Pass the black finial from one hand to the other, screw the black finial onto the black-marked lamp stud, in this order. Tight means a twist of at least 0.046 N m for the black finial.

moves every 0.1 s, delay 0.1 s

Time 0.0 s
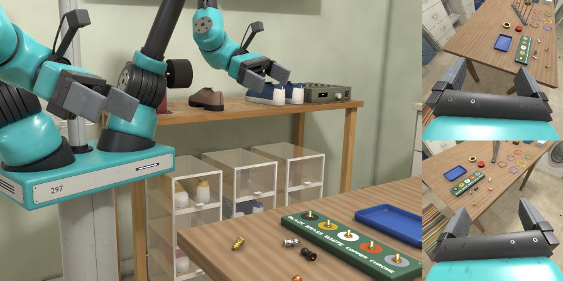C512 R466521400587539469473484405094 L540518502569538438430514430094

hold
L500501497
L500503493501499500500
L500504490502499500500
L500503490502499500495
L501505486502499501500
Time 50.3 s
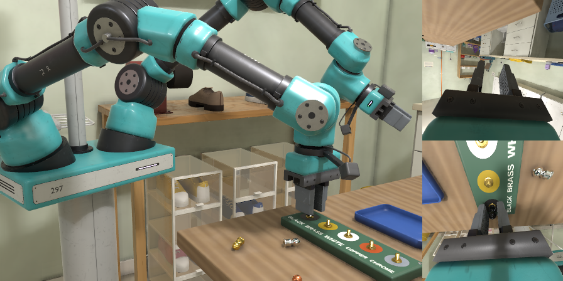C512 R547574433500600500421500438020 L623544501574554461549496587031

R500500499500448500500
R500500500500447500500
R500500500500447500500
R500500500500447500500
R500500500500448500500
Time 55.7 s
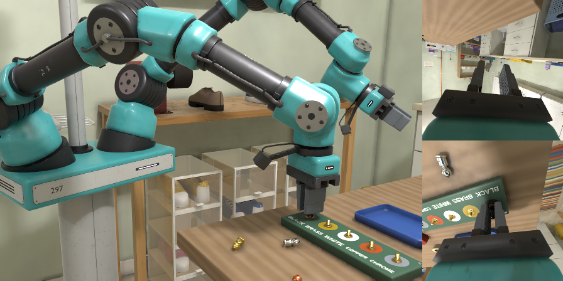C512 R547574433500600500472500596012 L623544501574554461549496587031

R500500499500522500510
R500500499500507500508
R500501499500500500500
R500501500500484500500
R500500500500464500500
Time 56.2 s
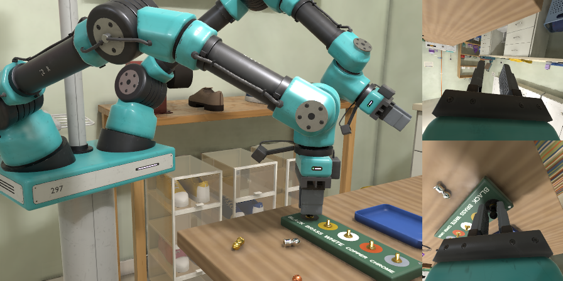C512 R547574433500600500510500600020 L623544501574554461549496587031

R500500500500452500500
R500500500500450500500
R500500501500449500500
R500500501500449500500
R500500500499448500500
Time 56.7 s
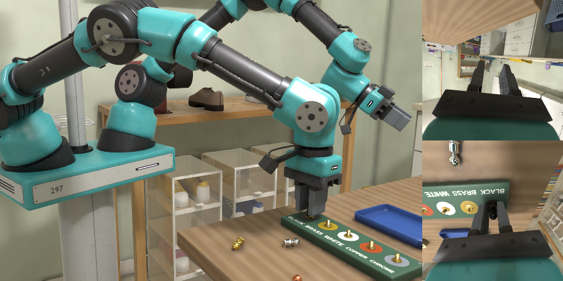C512 R547574433500600500433499575020 L623544501574554461549496587031

R500500500499449500500
R500500500500449500500
R500500500500449500500
R500500500500448500500
R500500500500449500500
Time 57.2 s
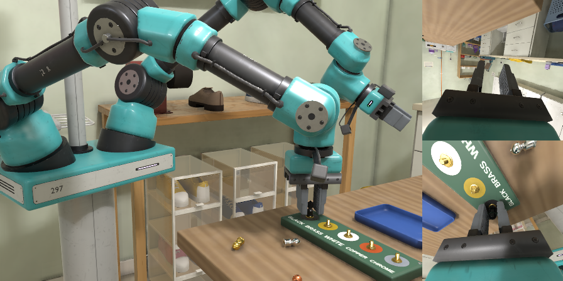C512 R547574433500600500401500487020 L623544501574554461549496587031

R500500499500450500500
R500500500500449500500
R500500500500449500500
R500500500500449500500
R500500500500449500500
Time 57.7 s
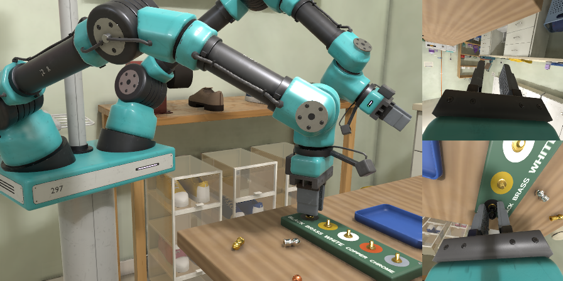C512 R547574433500600500454500411020 L623544501574554461549496587031

R500500500500448500500
R500500500500449500500
R500500500500449500488
R500500500500461500500
R500500500500479500500
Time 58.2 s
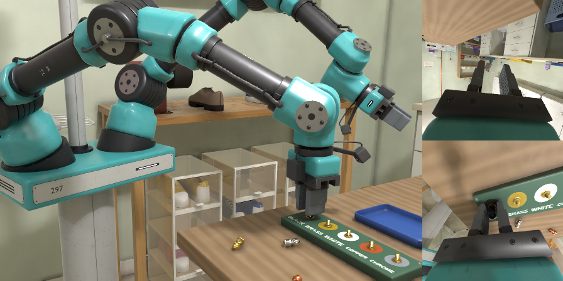C512 R547574433500600500554500416013 L623544501574554461549496587031

R500500499500493500500
hold
hold
R500500500500522500500
R500500500500544500500
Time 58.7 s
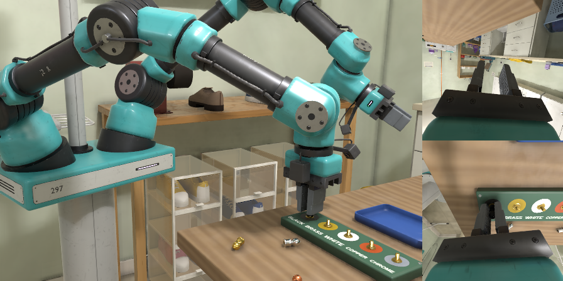C512 R547574433500600500563500422012 L623544501574554461549496587031

R500500500500553500500
R500500499500553500500
R500500499500552500500
R500500499500552500500
R500500499500552500500
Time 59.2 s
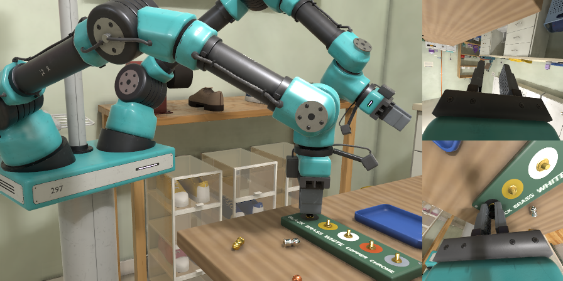C512 R547574433500600500477500403012 L623544501574554461549496587031

R500500499500548500500
R500500499500532500500
R500500499500514500500
R500500499500504500500
R500500499500501500500
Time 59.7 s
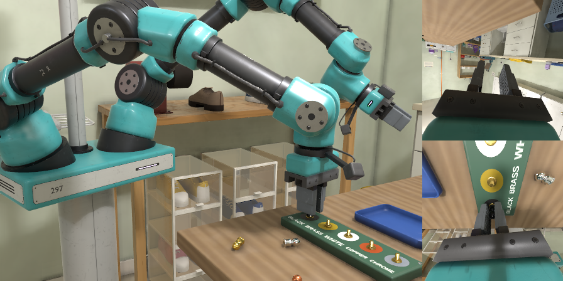C512 R547574434500600500420500439012 L623544501574554461549496587031

hold
hold
R500500499500511500500
R500500499500523500500
R500500499500527500500
